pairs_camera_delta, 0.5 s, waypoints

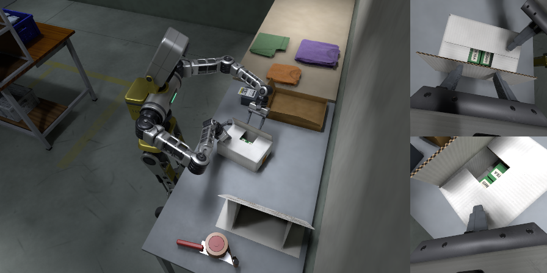R 141 5 1654, 56 31 77, 42 69 -59, 0. L 278 -67 1623, -23 86 45, -82 -42 39, 70. Base. Camera 1411, -4 -63 -77

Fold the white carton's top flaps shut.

R: position x=+0 y=+3 z=+4 rotation rx=+0.0 ry=-0.3 rz=+0.2 grip=+1 | L: position x=-30 y=+71 z=+14 rotation rx=-0.1 ry=+0.0 rz=+0.4 | base forward=+0 left=+0 turn_left=+0.0
